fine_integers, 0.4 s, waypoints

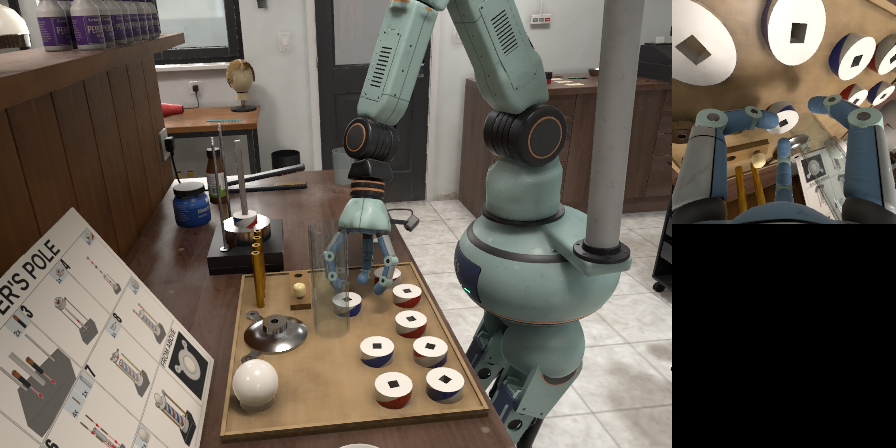R 349 198 49, 15 41 -90, 29 85 44, 47, tips 0 -15 133, 34 19 145, -34 20 145. Base. Camera 454 982 494, -8 -92 -39, -99 10 -3
34858,19822,4914,4973,29456,6801,4656,0,-1544,13255,3388,1939,14487,-3414,1961,14489,0,0,0

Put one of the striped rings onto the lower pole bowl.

36570,19556,5043,6705,28850,6798,5188,0,-1491,13165,3688,2139,14587,-3714,2161,14589,-5,7,0
